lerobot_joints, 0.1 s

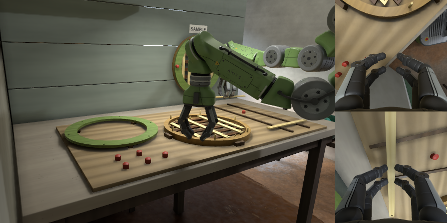R joints 57 35 43 23 137 125 -36, 395 -685 82, 1 -1 -100, -42 91 -1, 12, tips 18 -14 146, 18 15 146, -18 14 146, -18 -14 146. L joints -21 39 8 70 108 161 114, 587 4 91, 0 0 -100, -97 25 0, 24, tips 18 20 147, 18 -20 146, -18 -19 146, -18 20 146. Torso joints 668. Base. Camera 636 739 350, 6 -97 -25, -100 -7 3
{"right_j1.pos": 57.3, "right_j2.pos": 34.8, "right_j3.pos": 42.5, "right_j4.pos": 23.5, "right_j5.pos": 136.6, "right_j6.pos": 124.6, "right_j7.pos": -35.9, "right_grip.pos": 10, "right_thumb_x.pos": 18.4, "right_thumb_y.pos": -13.5, "right_thumb_z.pos": 145.7, "right_index_x.pos": 18.4, "right_index_y.pos": 14.7, "right_index_z.pos": 145.6, "right_middle_x.pos": -18.4, "right_middle_y.pos": 14.1, "right_middle_z.pos": 145.7, "right_ring_x.pos": -18.4, "right_ring_y.pos": -14.0, "right_ring_z.pos": 145.9, "left_j1.pos": -20.8, "left_j2.pos": 38.7, "left_j3.pos": 8.4, "left_j4.pos": 70.5, "left_j5.pos": 108.2, "left_j6.pos": 161.4, "left_j7.pos": 114.3, "left_grip.pos": 19, "left_thumb_x.pos": 18.4, "left_thumb_y.pos": 19.8, "left_thumb_z.pos": 146.8, "left_index_x.pos": 18.4, "left_index_y.pos": -19.7, "left_index_z.pos": 146.4, "left_middle_x.pos": -18.4, "left_middle_y.pos": -19.4, "left_middle_z.pos": 146.2, "left_ring_x.pos": -18.4, "left_ring_y.pos": 19.8, "left_ring_z.pos": 146.3, "t1.pos": 668.0, "forward.pos": 0.0, "left.pos": 0.0, "turn_left.pos": 0.0}

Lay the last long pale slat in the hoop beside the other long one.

{"right_j1.pos": 52.9, "right_j2.pos": 22.9, "right_j3.pos": 52.7, "right_j4.pos": 29.4, "right_j5.pos": 131.6, "right_j6.pos": 132.2, "right_j7.pos": -26.9, "right_grip.pos": 0, "right_thumb_x.pos": 18.4, "right_thumb_y.pos": 2.0, "right_thumb_z.pos": 138.4, "right_index_x.pos": 18.4, "right_index_y.pos": -7.4, "right_index_z.pos": 135.2, "right_middle_x.pos": -18.4, "right_middle_y.pos": -9.3, "right_middle_z.pos": 134.8, "right_ring_x.pos": -18.4, "right_ring_y.pos": 9.0, "right_ring_z.pos": 134.8, "left_j1.pos": -20.8, "left_j2.pos": 38.7, "left_j3.pos": 8.3, "left_j4.pos": 70.5, "left_j5.pos": 108.2, "left_j6.pos": 161.3, "left_j7.pos": 114.4, "left_grip.pos": 19, "left_thumb_x.pos": 18.4, "left_thumb_y.pos": 20.3, "left_thumb_z.pos": 146.6, "left_index_x.pos": 18.4, "left_index_y.pos": -19.4, "left_index_z.pos": 146.3, "left_middle_x.pos": -18.4, "left_middle_y.pos": -19.3, "left_middle_z.pos": 146.3, "left_ring_x.pos": -18.4, "left_ring_y.pos": 20.4, "left_ring_z.pos": 146.3, "t1.pos": 668.1, "forward.pos": 0.0, "left.pos": -0.1, "turn_left.pos": 0.0}
